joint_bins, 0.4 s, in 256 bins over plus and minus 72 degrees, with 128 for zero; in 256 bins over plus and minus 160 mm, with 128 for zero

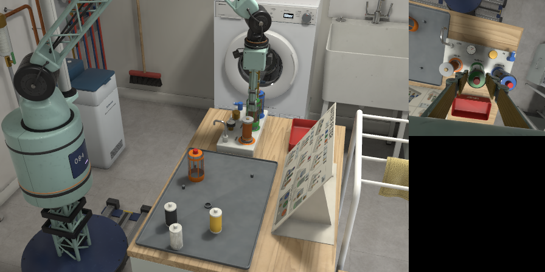R joints -24 39 97 0 43 -160, 762 326 162, 0 0 -100, -7 100 0, 56. Torso joints 148. Base. Camera 1035 -1215 1035, -25 79 -55, 96 29 -2

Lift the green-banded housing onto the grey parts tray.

128 121 123 128 140 167 70 128 128 128 128
